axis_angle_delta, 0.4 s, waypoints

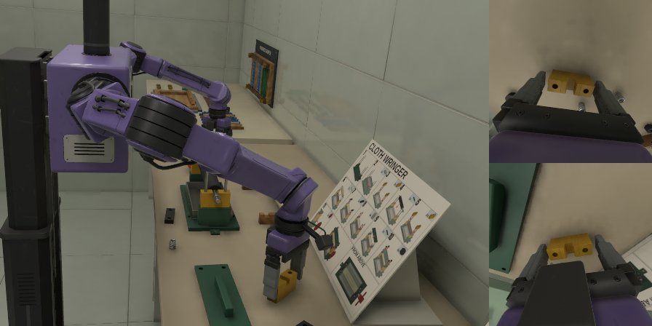R 455 -386 30, 0 0 -100, 73 68 0, 92. L 437 533 31, 0 0 -100, 74 -67 0, 92. Base. Camera 146 -1285 605, 21 92 -32, 98 -19 8

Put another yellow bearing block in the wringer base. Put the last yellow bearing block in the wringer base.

right position: -0.1 -0.1 -0.1; rotation: -0.07 -0.97 0.25 0.1; gripper: 5.6
left position: 0.0 0.0 -0.1; gripper: 5.3
base: 0.0 0.0 0.0
